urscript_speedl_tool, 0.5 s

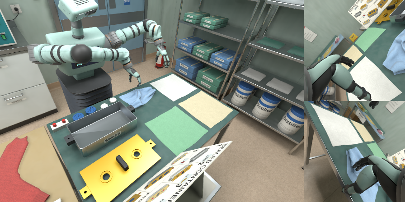R -80 629 923, -7 100 5, 86 9 -51, 56, tips 13 5 105, 18 73 105, 3 74 105. L 94 495 974, 1 100 -1, -64 1 77, 81, tips 13 10 103, 18 -89 104, 3 -90 105. Base. Camera 1517, 4 65 76, 100 -6 0

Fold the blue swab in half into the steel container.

speedl(in_tool([-0.106, 0.028, -0.022, -0.07, 0.01, 0.27]), a=5) # right
rq_move(79) # right
set_thumb([0.000, 0.000, 0.000]) # right
set_index([0.000, 0.000, 0.000]) # right
set_middle([0.000, 0.000, 0.000]) # right
speedl(in_tool([0.000, 0.000, 0.000, 0.00, 0.00, 0.00]), a=5) # left
rq_move(0) # left
set_thumb([0.000, 0.000, 0.000]) # left
set_index([0.000, 0.000, 0.000]) # left
set_middle([0.000, 0.000, 0.000]) # left
set_base([0.000, 0.000, 0.000])
